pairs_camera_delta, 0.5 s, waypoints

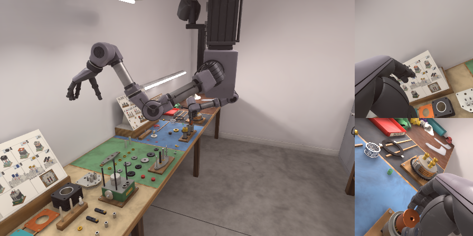R 119 23 1905, 0 94 34, 20 -34 92, 29, tips 15 24 124, 22 68 125, 5 68 125, -12 42 57, -28 40 52. L -402 -93 966, 0 94 35, 99 5 -12, 96, tips 15 12 123, 26 -105 124, 5 -106 125, -16 -106 122, -40 -102 103. Base. Camera 1618, 0 -94 -35

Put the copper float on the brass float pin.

R: position x=+2 y=+22 z=+8 grip=-14 thumb thumb_x=+0 thumb_y=+8 thumb_z=-1 index index_x=+0 index_y=-5 index_z=-1 middle middle_x=+0 middle_y=-4 middle_z=-1 ring ring_x=+0 ring_y=+0 ring_z=+0 little little_x=+0 little_y=+0 little_z=+0 | L: position x=+0 y=+0 z=+0 | base forward=+0 left=+0 turn_left=+0.0
